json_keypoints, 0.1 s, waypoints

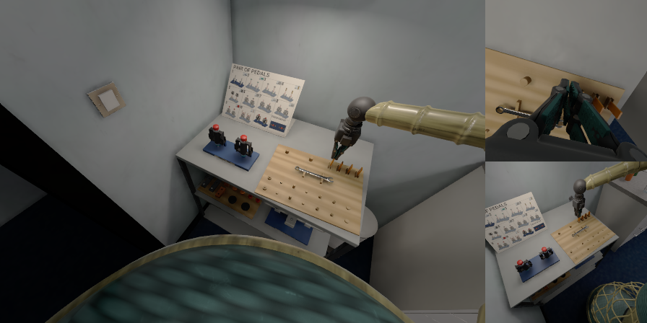R 769 -256 82, -1 -1 -100, -19 -98 1, 4. Camera 125 18 684, 62 16 -76, 25 -97 0
{"arm": {"points": [769.8, -254.8, 202.1, 771.3, -244.0, 82.0, 766.7, -267.1, 82.1]}}

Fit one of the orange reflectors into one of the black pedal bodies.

{"arm": {"points": [769.1, -237.3, 253.2, 770.4, -228.5, 133.1, 766.3, -248.0, 133.3]}}
